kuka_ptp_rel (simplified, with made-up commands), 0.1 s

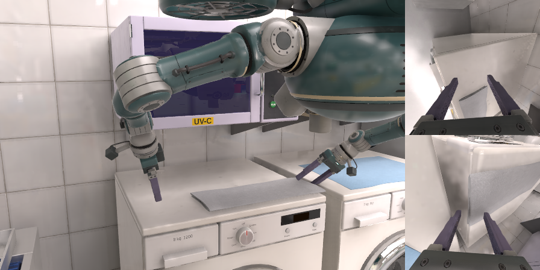R joints 19 48 -46 73 101 -30 -9, 398 -210 12, 50 53 -69, 0 79 61, 54. L joints -8 77 -17 100 82 -38 -85, 341 348 90, 45 -24 -86, 88 0 47, 71. Torso joints 670. Camera -519 545 394, 91 -36 -18, -37 -93 -1

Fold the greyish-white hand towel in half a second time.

R: PTP_REL {A1 -0.90, A2 -1.67, A3 1.95, A4 -1.95, A5 2.89, A6 -1.39, A7 -3.75}
R: GRIP(51.2)
L: PTP_REL {A1 -0.19, A2 0.27, A3 0.13, A4 -0.09, A5 0.37, A6 0.10, A7 -0.26}
